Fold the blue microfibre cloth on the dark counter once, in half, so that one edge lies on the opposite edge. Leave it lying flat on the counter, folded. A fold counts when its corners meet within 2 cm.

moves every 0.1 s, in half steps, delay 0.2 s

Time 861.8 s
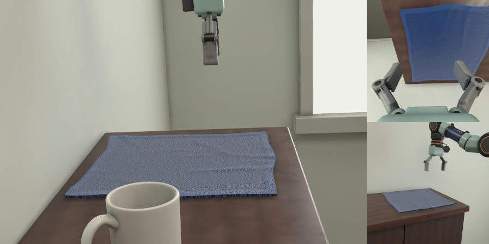C515 R509536502500600500490500400096e581499516

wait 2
B501505500
B502516500
B504530500
B507543500
B508552500
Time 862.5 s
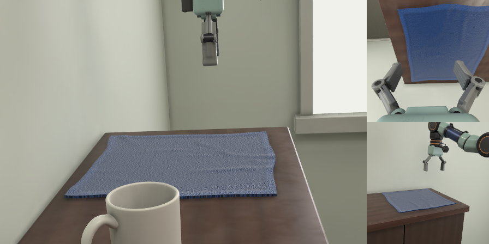C515 R508536497500600500490500400096e579499510

B509557501
B509558501
B509555500
B507549500
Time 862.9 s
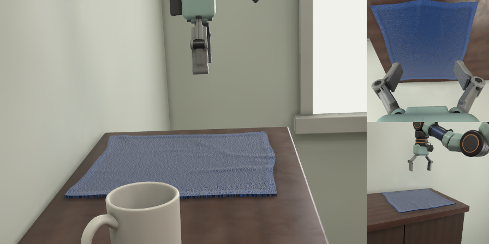C515 R502536474500600500490500400096e573499486

B506540500
B504527500
B502512500
hold
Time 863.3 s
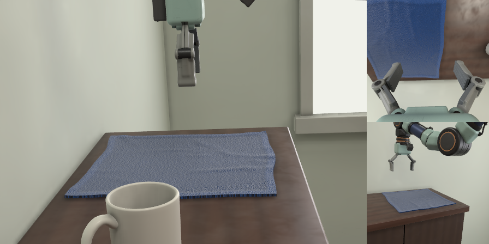C515 R497536454500600500490500400096e569499468

hold
hold
hold
hold
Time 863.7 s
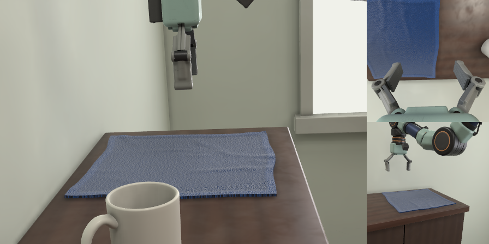C515 R497536453500600500490500400096e568499468

R519524491500500500483
R539550482500502500464
R552562477
R552562477500502500460
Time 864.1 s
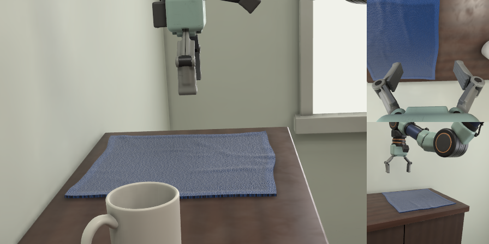C515 R501541451500600500490500401088e573503468

R554566476500502500470
R553568473500502500477
R550564476
R549560478500502500494
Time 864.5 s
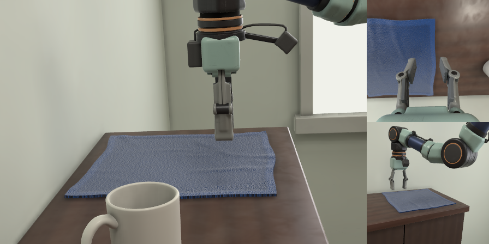C515 R512556446500600501488501401038e584510467

R546554481
R538546484
R522526490
R509510495
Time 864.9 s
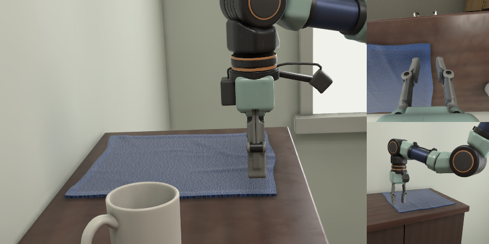C515 R522568441500600501487501401032e594514468

R498500499
hold
hold
R501500503
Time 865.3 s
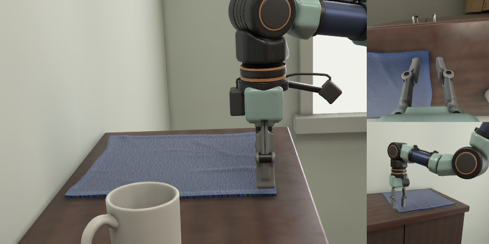C515 R523569441500600501487501401032e594515468

R504502506
R506504507
R506504507
R504504506
R503504508
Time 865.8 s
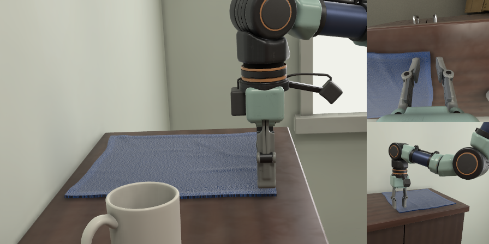C515 R524569442500600500487501401032e596515468

R504502506
R504504506
R503508503
R501510503
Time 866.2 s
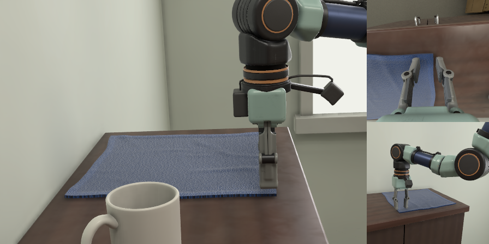C515 R525570443500600500487500401032e597516469

R500510500
R500512500
R501512498
R500512500
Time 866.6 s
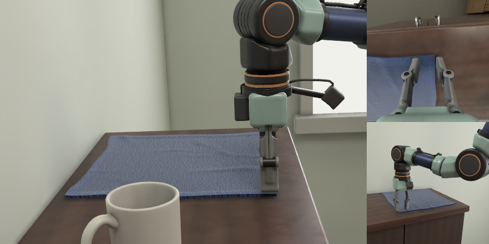C515 R525572444500600500487501401032e597516469

R500510500
R500500500
hold
hold
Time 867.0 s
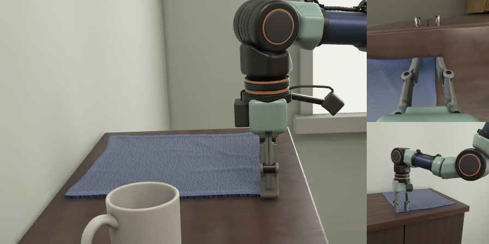C515 R525574444500600501487501401032e597516469

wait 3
R502502501
R501504503498498499490
R500504504
R501504507500500500490
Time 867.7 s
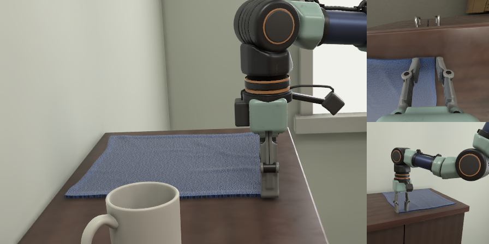C515 R525574444500600500488500401031e597516469

R502504510499500502490
R504504511500500500490
R504504511500500500492
R502504510500500500494
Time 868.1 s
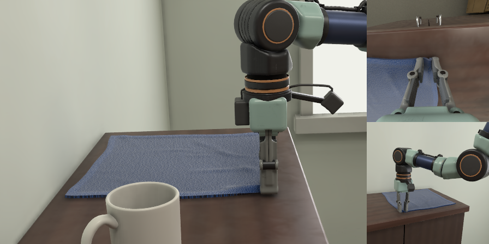C515 R525574446500600500488500401012e598516470

R501504507500500500495
R500502504
R502490505
R501474507
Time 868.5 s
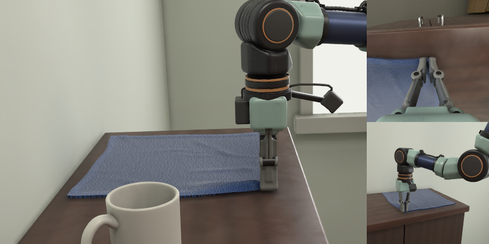C515 R525574447500600500488500401005e598517471

R501458512
R502454516
R501472512
R500492504
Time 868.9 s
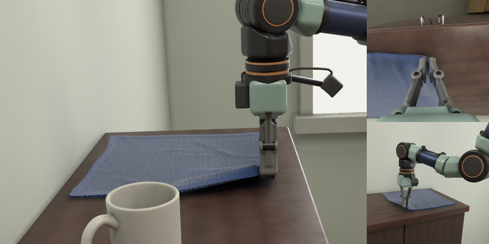C515 R526566450499600500488500401005e599517471

hold
hold
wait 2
R502474521496500500500
R506450546494500499500
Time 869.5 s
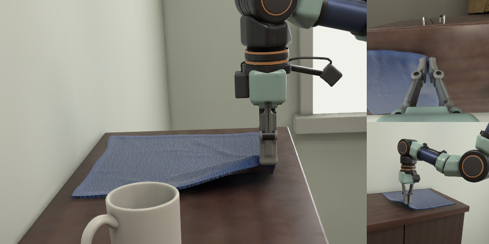C515 R526565450500600500488500401005e599517471

R508446565491500500500
R508450571488500501500
R511456584486500507500
R512466586484500511500
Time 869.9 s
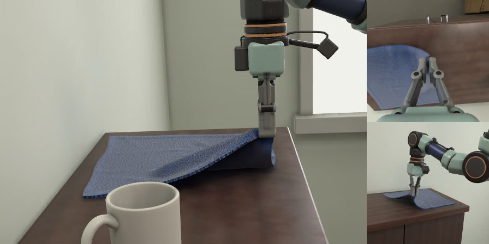C515 R527554463498600493488493401005e601518476

R514478592481502513500
R512488595480502515500
R514498596479500513500
R512508595479498508500
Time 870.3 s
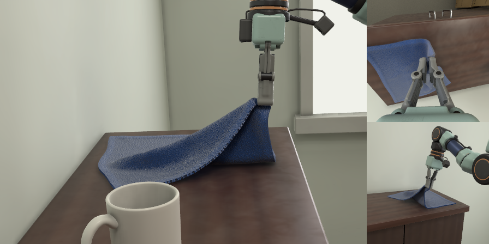C515 R530548482488597479489477403005e607519483

R509520587481498503500
R508528571486500498500
R505522544493500497500
hold
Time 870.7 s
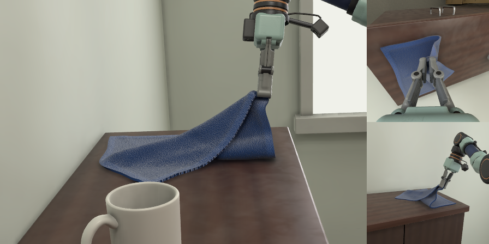C515 R532552501486592464491463408005e606519489

hold
hold
hold
hold
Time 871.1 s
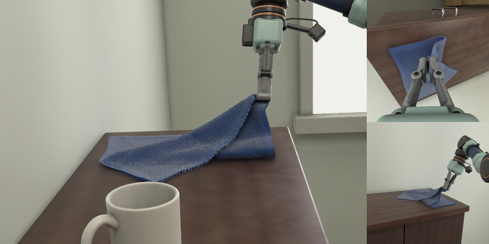C515 R532553503487592464491463408005e606519490

hold
R498514519493498495500
R495528535488494492500
R496534540491494491500
R500540530495496491500
R501542522
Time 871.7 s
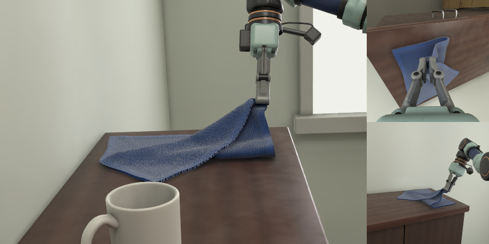C515 R532557508491590458492458410005e601517494

R501544518499500497500
R501542512
R500534509503500499517
R500518504502500501500
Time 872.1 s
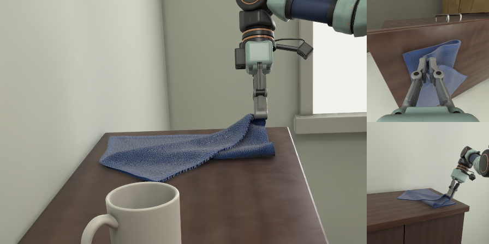C515 R532567512496590456491456411005e599515497

R499506502
hold
hold
hold
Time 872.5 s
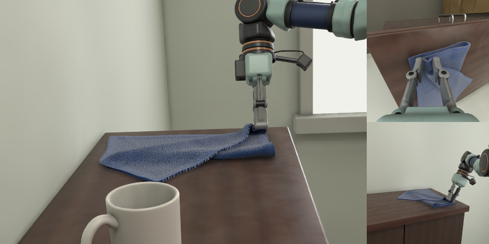C515 R532570513495590456491456411022e599515497

R503482523503500499500
R504464541507500499505
R493452530513496501500
R482446505519490502508
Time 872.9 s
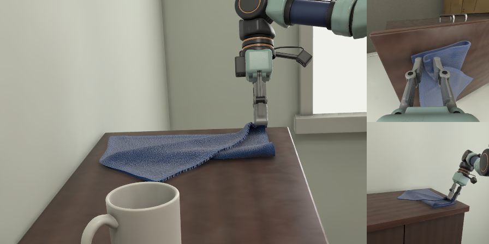C515 R532566518496591459491459409024e598515499

R468446488525484502500
R460456476527480503500
R453464453523476502500
R451472432521472503500
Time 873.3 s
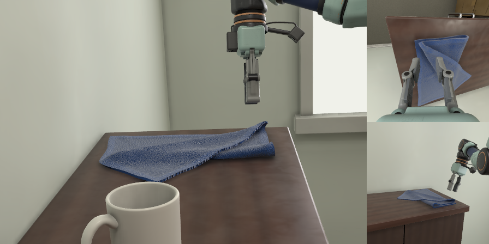C515 R526555516497597475502475403032e594514496

R449478418516472503500
R450480415514474502500
R449482412512474503500
R449484412510472502500
